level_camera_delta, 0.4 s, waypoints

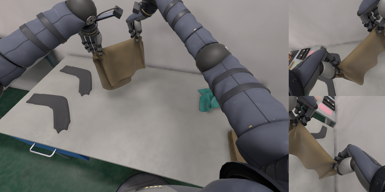R -48 316 617, -1 100 2, -81 -2 59, 2, tips 20 33 124, 21 51 126, 4 48 126, -13 47 122, -28 49 109. L -197 313 498, -1 100 3, 40 3 -91, 1, tips 14 -34 124, 21 -49 125, 3 -50 127, -13 -47 122, -27 -49 110. Base. Head -12 52. Camera 1454, 0 79 62, 100 0 0

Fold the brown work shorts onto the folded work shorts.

R500500500500500500498t502545474i497473485m502485491r500501500l500501500 L500499500500500500499t508454473i496526485m502516491r500500500l499499500 B500500500 E500500
